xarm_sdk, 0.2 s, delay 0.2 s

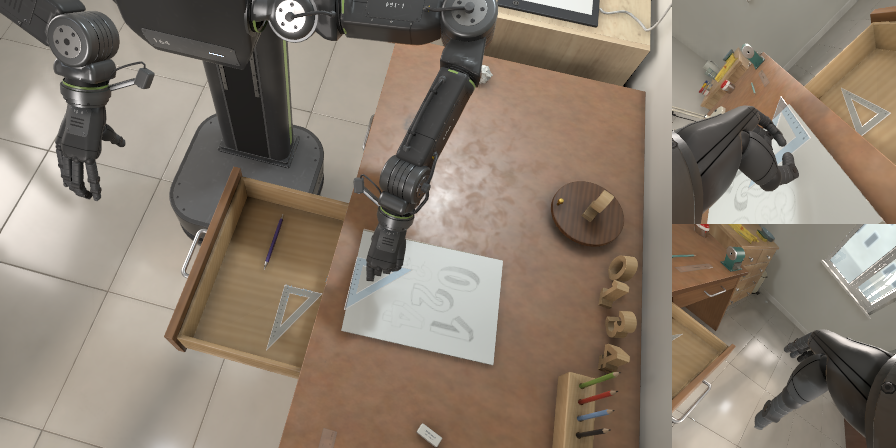R 473 20 402, 0 0 -100, 100 0 0, 81, tips 13 -10 103, 18 89 104, 3 90 105, -11 90 102, -24 88 86. L 429 464 176, 0 0 -100, -100 0 0, 5, tips 15 -26 91, 15 -50 92, 5 -38 52, -9 -36 47, -19 -35 43. Camera 817 455 1142, -42 -8 -90, -26 97 4
right.set_servo_cartesian([473.3, 19.6, 402.1, -179.8, 0.0, 90.0])
right.set_gripper_position(850)
right.move_thumb(12.5, -10.3, 103.3)
right.move_index(17.8, 89.0, 104.3)
right.move_middle(3.3, 89.6, 105.3)
right.move_ring(-10.6, 89.9, 102.2)
right.move_little(-23.7, 87.8, 85.8)
left.set_servo_cartesian([429.1, 464.3, 175.6, -179.7, -0.2, -90.3])
left.set_gripper_position(56)
left.move_thumb(14.8, -26.2, 90.7)
left.move_index(15.1, -50.0, 91.7)
left.move_middle(5.0, -38.2, 52.3)
left.move_ring(-8.9, -35.7, 46.8)
left.move_little(-18.5, -35.4, 43.0)

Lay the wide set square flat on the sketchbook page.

right.set_servo_cartesian([473.4, 19.6, 402.1, -179.9, 0.0, 90.0])
left.set_servo_cartesian([401.9, 554.4, 163.5, -179.7, 0.1, -90.0])
left.set_gripper_position(0)
left.move_thumb(14.9, -33.0, 87.8)
left.move_index(16.1, -43.5, 88.4)
left.move_middle(5.0, -38.2, 52.2)
left.move_ring(-8.6, -35.4, 46.8)
left.move_little(-18.2, -35.4, 43.1)
